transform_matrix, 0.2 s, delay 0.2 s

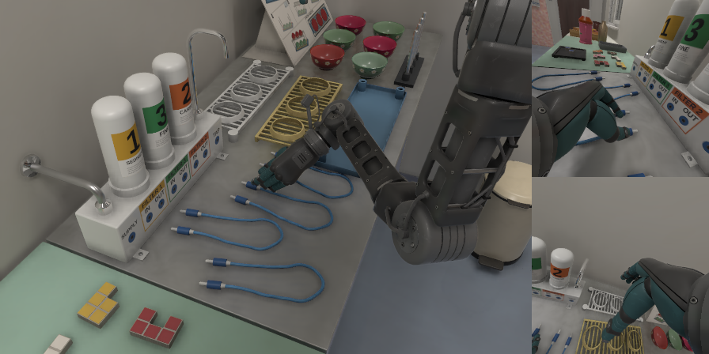R 461 -33 406, 8 5 -100, 96 -26 7, 96, tips 15 -12 123, 21 106 124, 4 106 125, -13 107 122. L 433 135 49, 71 -1 -70, -1 -100 0, 12, tips 15 -27 125, 15 -66 125, 6 -44 75, -10 -40 66. Base. Camera 94 859 737, 31 -69 -65, -91 -41 0
right matrix: 0.260 0.962 0.082 0.461 0.963 -0.264 0.048 -0.033 0.068 0.067 -0.995 0.406; gripper: 0.096; thumb: 0.015 -0.012 0.123; index: 0.021 0.106 0.124; middle: 0.004 0.106 0.125; ring: -0.013 0.107 0.122
left matrix: 0.701 -0.008 0.713 0.433 -0.003 -1.000 -0.008 0.135 0.713 0.003 -0.701 0.049; gripper: 0.012; thumb: 0.015 -0.027 0.125; index: 0.015 -0.066 0.125; middle: 0.006 -0.044 0.075; ring: -0.010 -0.040 0.066
base: 0.000 0.000 0.000

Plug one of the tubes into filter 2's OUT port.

left matrix: 0.700 -0.012 0.714 0.445 -0.006 -1.000 -0.012 0.133 0.714 0.004 -0.700 0.018
